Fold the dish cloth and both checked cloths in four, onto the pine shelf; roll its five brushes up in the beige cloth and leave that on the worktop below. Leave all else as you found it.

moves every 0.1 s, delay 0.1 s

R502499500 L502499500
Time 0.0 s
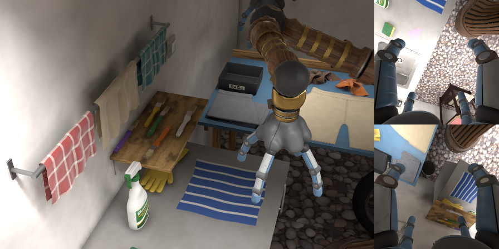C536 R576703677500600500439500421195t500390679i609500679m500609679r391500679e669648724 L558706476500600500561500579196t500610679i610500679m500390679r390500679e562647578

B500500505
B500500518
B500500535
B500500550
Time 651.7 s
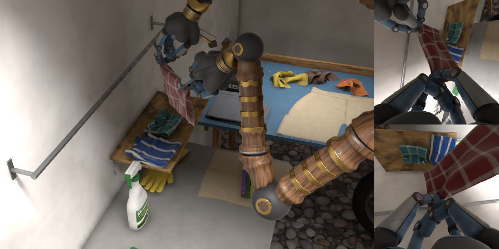C536 R480690601451587501423457453000t500496674i474500609m500516680r516500640e597610662 L500690558443569546577524560000t500504675i473500610m500486679r515500640e558731475

R504505512502497499500 L508504514501498499500
R507510525504494499500 L515510531503496498500
R509511532505493499500 L518512538503495498500
R509511532505494498500e511506510 L519511538503495498500
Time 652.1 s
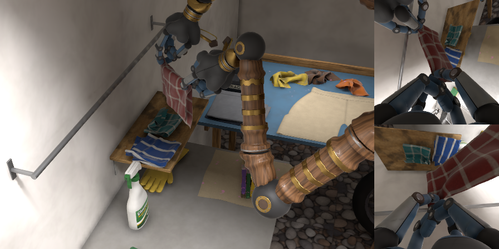C536 R481692605452588502425460448000t500496674i474500609m500516680r516500640e600612665 L503692564443569545575521562000t500504675i473500610m500486679r515500640e559731479

R508511530504494498500e510505509 L518510537503496498500
R507510527504494499500e510506509 L516511535503496498500
R507510526505495499500e510507509 L516510533503496498500
R507510525505494499500e509508508 L517510533503497499500
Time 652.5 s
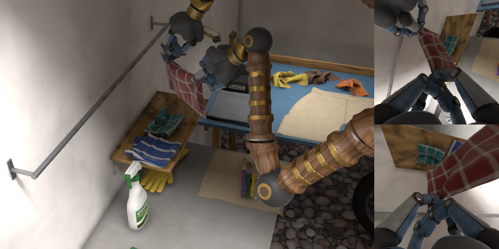C536 R485697619454589503429465439000t500496674i474500609m500516680r516500640e606613670 L509697580443569544572516568000t500504675i473500610m500486679r515500640e562731488

R507509526504494498500e508507507 L516510534503497499500
R507510526504495498500e508508507 L516510535503496498500
R506510526505495499500e507508506 L516510534503496498500
R506510525504494499500e507508506 L515511533503497498500
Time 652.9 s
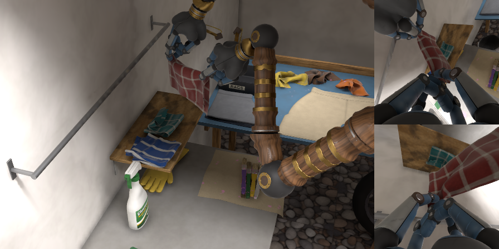C536 R487701631455589505434470431000t500496674i474500609m499516680r516500640e611616674 L516702595442569543568511572000t500504675i473500610m500486679r515500640e565730497

R506510524504494499500e507508506 L514510532504497499500
R506510523504495499500e505508505 L514509531504497499500
R505510522504495499500 L514510530503497498500
R505510522504495499500 L514510530503497498500e502493517
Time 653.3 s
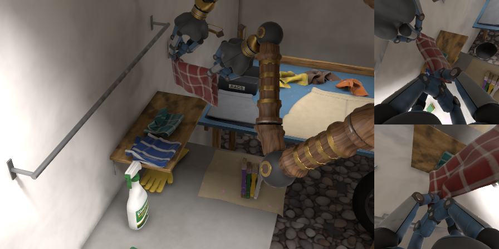C536 R490707644457590506441477423000t500496674i474500609m499516680r516500640e615618676 L523708613442569543563506577000t500504675i473500610m500486679r515500640e567728505

R505511522504495499500 L513511529503497499500
R505510522504495499500 L512511529503497499500
R505510521504496499500 L512511528503497498500
R505511520504496499500e501508502 L511510527503497498500
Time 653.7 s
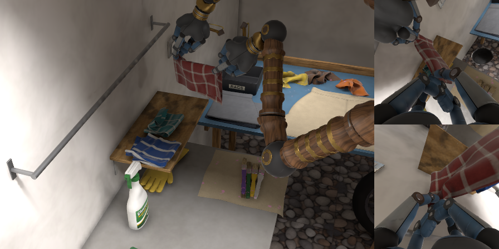C536 R492713655458590508447482417000t500496674i474500609m499516680r516500640e619621679 L529713627441569542559501581000t500504675i473500610m501486679r515500640e569726513

R504511519504495499500e500506501 L510510525503498499500
R503510518504495499500 L510510524503498499500
R503511517503496499500 L510511524503498498500
R504511517503497499500 L509512523503498499500e503491514
